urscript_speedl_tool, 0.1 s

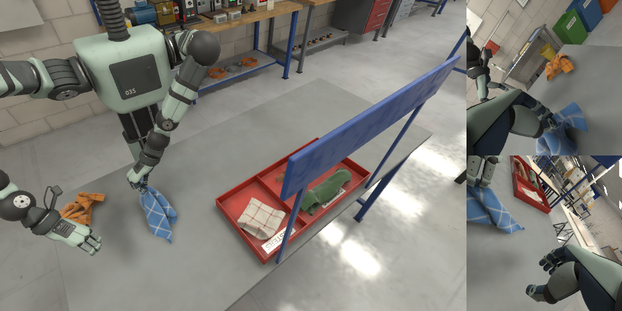R -411 645 285, -1 100 0, 97 1 -25, 38, tips 13 14 105, 18 64 105, 3 64 105, -11 65 102. L -324 663 498, -1 100 -1, 81 1 59, 0, tips 13 -30 105, 17 -42 105, 5 -42 105, -10 -38 102. Base. Camera 770, -1 72 69, 100 1 0

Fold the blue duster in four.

speedl(in_tool([0.024, 0.109, 0.022, 0.01, -0.01, -0.47]), a=5) # right
rq_move(134) # right
set_thumb([0.000, 0.000, 0.000]) # right
set_index([0.000, 0.000, 0.000]) # right
set_middle([0.000, 0.000, 0.000]) # right
set_ring([0.000, 0.000, 0.000]) # right
speedl(in_tool([0.000, 0.000, 0.000, 0.00, 0.00, 0.00]), a=5) # left
rq_move(255) # left
set_thumb([0.000, 0.000, 0.000]) # left
set_index([0.000, 0.000, 0.000]) # left
set_middle([0.000, 0.000, 0.000]) # left
set_ring([0.000, 0.000, 0.000]) # left
set_base([0.000, 0.000, 0.00])
